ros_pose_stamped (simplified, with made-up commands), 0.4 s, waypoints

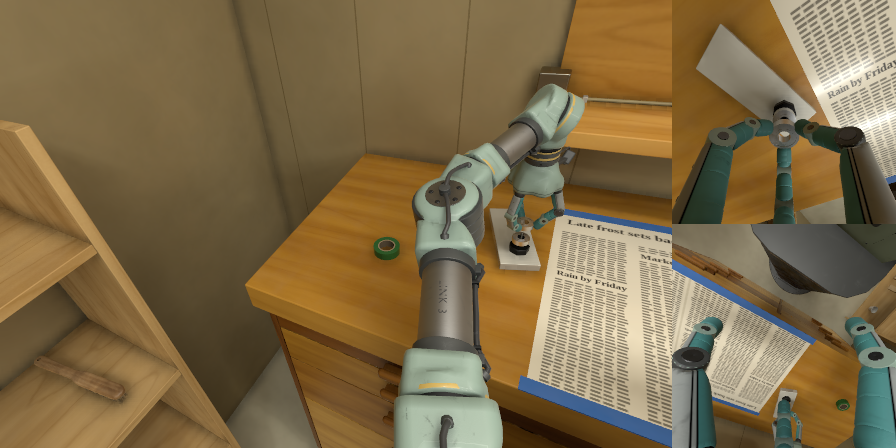R 314 19 282, 0 0 -100, 0 100 0, 142, tips 0 -82 147, 71 41 147, -71 41 147. L 660 232 102, 4 0 -100, 0 -100 0, 28, tips 0 22 146, 19 -11 146, -19 -11 146. Camera -45 220 631, 65 44 -62, 48 -87 -12
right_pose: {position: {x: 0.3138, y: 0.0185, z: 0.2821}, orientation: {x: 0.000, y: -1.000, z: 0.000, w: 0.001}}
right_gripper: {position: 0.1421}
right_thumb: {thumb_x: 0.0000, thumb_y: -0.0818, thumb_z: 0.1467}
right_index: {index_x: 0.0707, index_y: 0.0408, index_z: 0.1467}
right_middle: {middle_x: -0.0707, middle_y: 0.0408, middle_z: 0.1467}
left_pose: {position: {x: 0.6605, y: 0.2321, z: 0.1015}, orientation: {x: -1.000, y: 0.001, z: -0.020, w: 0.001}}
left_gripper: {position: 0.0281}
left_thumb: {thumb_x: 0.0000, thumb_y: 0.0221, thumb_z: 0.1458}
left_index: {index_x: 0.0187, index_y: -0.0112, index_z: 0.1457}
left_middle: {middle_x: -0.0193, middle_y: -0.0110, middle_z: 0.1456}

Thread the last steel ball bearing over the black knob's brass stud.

right_pose: {position: {x: 0.3131, y: 0.0197, z: 0.2822}, orientation: {x: 0.000, y: -1.000, z: 0.001, w: 0.001}}
left_pose: {position: {x: 0.6613, y: 0.2330, z: 0.0981}, orientation: {x: -1.000, y: 0.001, z: -0.025, w: 0.002}}
left_gripper: {position: 0.0131}
left_thumb: {thumb_x: 0.0000, thumb_y: 0.0083, thumb_z: 0.1393}
left_index: {index_x: 0.0008, index_y: -0.0003, index_z: 0.1362}
left_middle: {middle_x: -0.0017, middle_y: -0.0014, middle_z: 0.1361}
